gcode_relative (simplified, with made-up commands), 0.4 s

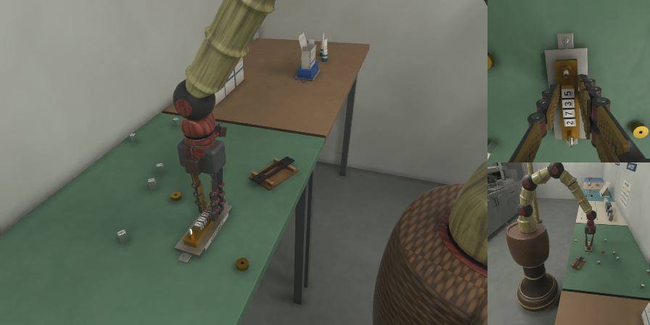R 558 208 49, 1 1 -100, -93 -37 -1, 28. Base. Camera 5 574 618, 62 -54 -57, -69 -72 -7

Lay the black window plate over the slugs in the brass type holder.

G91 G1 X2.1 Y-15.7 Z30.7 A2.0 B-5.5 C-1.6 S49.6
